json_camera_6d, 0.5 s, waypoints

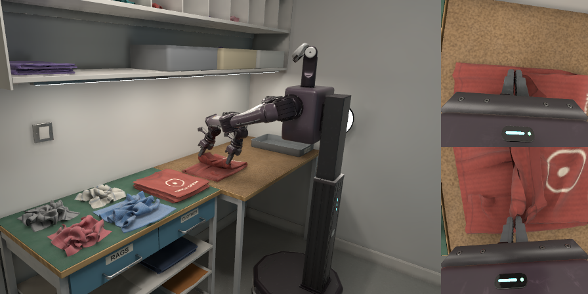R 47 91 1984, -34 82 45, 57 -20 80, 4. L -128 48 2111, -44 74 51, 57 -21 80, 3. Base. Camera 1517, 3 -96 -28
{"right": {"position": [0.047, 0.091, 1.984], "rotation": [-0.749, -0.529, 0.400, 0.570, -0.204, 0.796], "gripper": 0.004}, "left": {"position": [-0.128, 0.048, 2.111], "rotation": [-0.697, -0.638, 0.328, 0.566, -0.209, 0.797], "gripper": 0.003}, "base": [0.000, 0.000, 0.000]}

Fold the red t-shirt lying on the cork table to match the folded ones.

{"right": {"position": [0.047, 0.092, 1.982], "rotation": [-0.749, -0.528, 0.399, 0.569, -0.205, 0.796], "gripper": 0.003}, "left": {"position": [-0.130, 0.048, 2.109], "rotation": [-0.698, -0.637, 0.326, 0.565, -0.211, 0.797], "gripper": 0.001}, "base": [0.000, 0.000, 0.000]}
